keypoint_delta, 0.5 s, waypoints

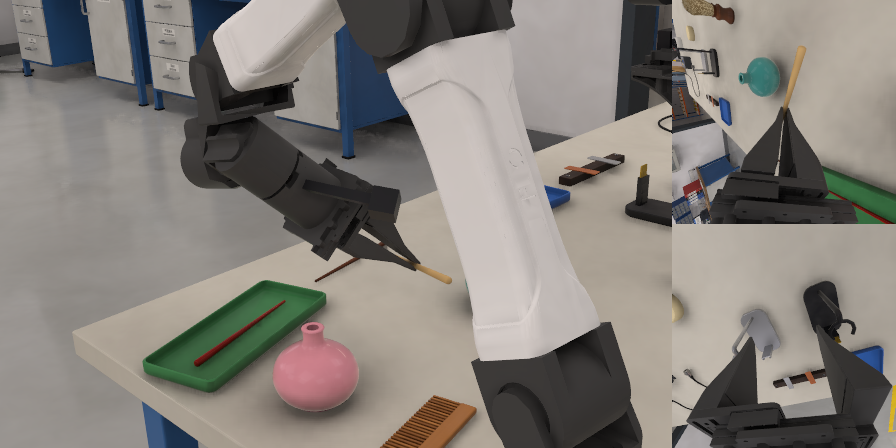R 472 290 1048, 4 100 -2, -85 2 -53, 75. L 52 326 747, 66 68 32, -58 73 -36, 4. Camera 1206, -2 36 93, 100 5 0

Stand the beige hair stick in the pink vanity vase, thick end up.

R500500500 L487482452512467541490473549
